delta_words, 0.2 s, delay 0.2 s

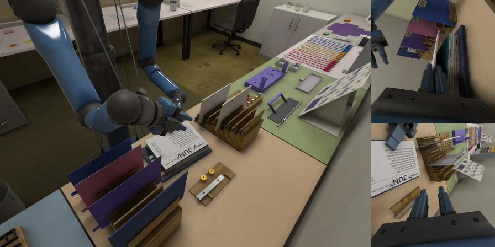R 17 417 451, 63 61 48, 49 -79 37, 26. L -37 589 577, -16 7 -98, -7 99 9, 8. Base. Camera 656, 3 68 73, 100 -5 0

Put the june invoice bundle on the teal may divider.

R right 0 tipaway 0 L right 0 tipaway 0 open 10 B500500500
